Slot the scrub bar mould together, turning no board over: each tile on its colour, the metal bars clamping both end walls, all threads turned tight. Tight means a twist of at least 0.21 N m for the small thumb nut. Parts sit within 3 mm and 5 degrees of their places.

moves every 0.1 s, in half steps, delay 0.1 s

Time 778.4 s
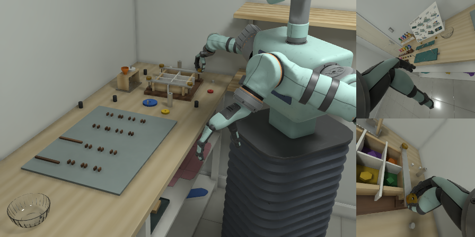C528 R534683731501600498465503594018t510524604i520556605m505555604e602637666 L527614430500600500590500543081t513510603i518411604m503410605e616590419

R496496499501606498500t506509498i499495499m500496499
R496496499503608497500t506507499i499496499m500497499e413540508
R494496501501606496500t505506499m500498499
R494496501501594496500t504507498
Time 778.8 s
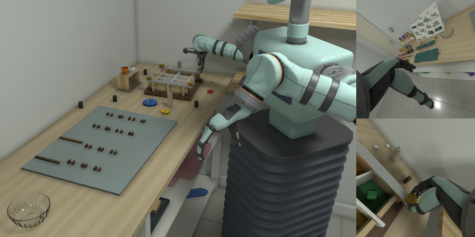C528 R534683730499600498535502594020t511523604i520556605m505555605e591643668 L527615430500600500590500543081t513510603i518411604m503410605e616590419

R497496500501578496500t505509498i499495499
R497496500500546497500t505511498i499494499m500496499
R497496500500516497500t505513497i499493498m500495498
Ri499492498m500494498
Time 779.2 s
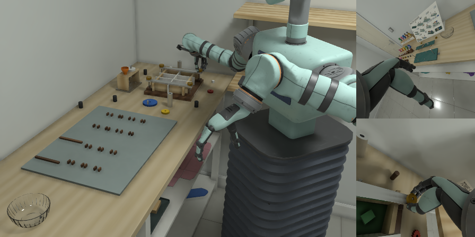C528 R533683730500600498573501568020t511523604i520556605m505555605e573649667 L526615430500600500590500543081t513510603i518411604m503410605e616590419

Rt505511497m500495498
R500498500500500500500t505510497i499493498
hold
hold
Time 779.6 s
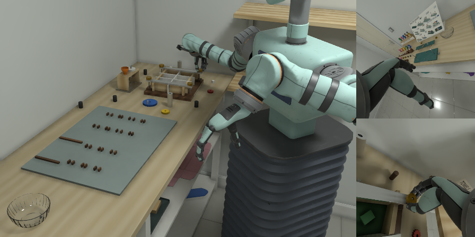C528 R534683730500600499574501568020t512523604i520556605m505555604e573649667 L526615430500600500590500543081t513510603i518411604m503410605e616590419

hold
R499496502498482499500t504509498i499494498m500496499
R497496503498462499500t501504499i500497499m500499499
R497496503499438502500t499500500i500501500m500501500
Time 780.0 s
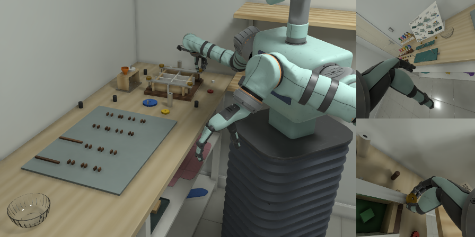C528 R534683730501600499564500577020t512523604i519557605m505555604e577648667 L526615430500600500590500543081t513510603i518411604m503410605e616590419

R499496502499418502500t500499500
R500496500499408502500t500498500i500502500m500502500
R500496500499406502500t500498500i500502500m500502500
R500496500499406502500t500497500i500503500m500502500
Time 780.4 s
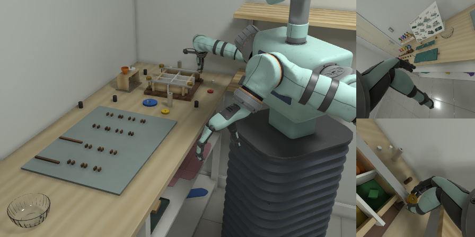C528 R533683730501600498502501600025t512521604i520559605m505558605e595641667 L526615430500600500590500543081t513510603i518411604m503410605e616590419

R500496500497406503500t500498500i500502500m500501500
R502496501497406503500i500501500
R502496501499408504500t501499500m500501500e516498493
R502498501499408504500e494512498
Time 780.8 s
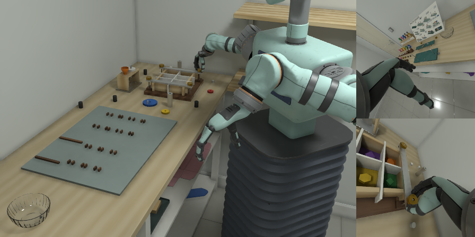C528 R533683730501600498436502577028t512519604i520561605m505559605e604636666 L526615430500600500590500543081t513510603i518411604m503410605e616590419

R502500501499408502500
R502498501499408502500m500501500e460502517
R500496500500406503500
R498498499500404503500
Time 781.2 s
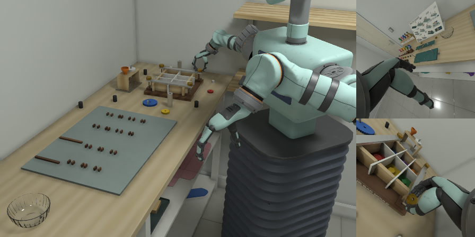C528 R534683731501600498403502526029t512519604i520561605m505560605e599637668 L526615430500600500590500543081t513510603i518411604m503410605e616590419

R498496499499408502500
R500496500500420500500
R500496500500434500500
R500494497500460500500
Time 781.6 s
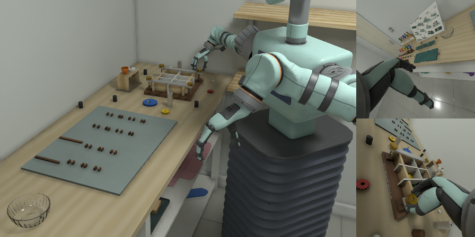C528 R533683731500600498410499457029t512519604i520561605m505560605e573629676 L526615430500600500590500543081t513510603i518411604m503410605e616590419

hold
hold
hold
hold
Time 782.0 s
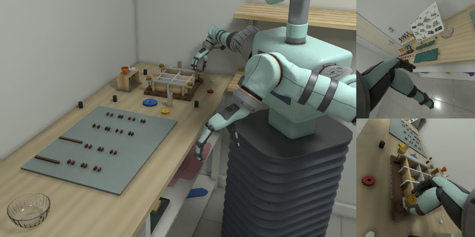C528 R533683731500600498412499452029t512519604i520561605m505560605e570628677 L526615430500600500590500543081t513510603i518411604m503410605e616590419

hold
R500498500500502500500t500504500i500495500m500496500
R501498498500506500500
R501498498501520498500t500504500i500495500
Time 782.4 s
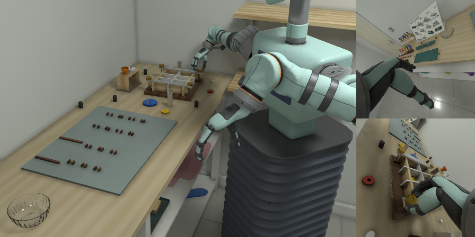C528 R533683731500600498412499453026t512520604i520558605m505559605e570628677 L526615430500600500590500543081t513510603i518411604m503410605e616590419

R501496498501538498500i500499500m501500500
R504496498500566500500t502515496i499495498m500495498
R504498498500592500500t504526491i499489496m500490496
R503496497502604501500t505528488i498486495m499489495e601524462
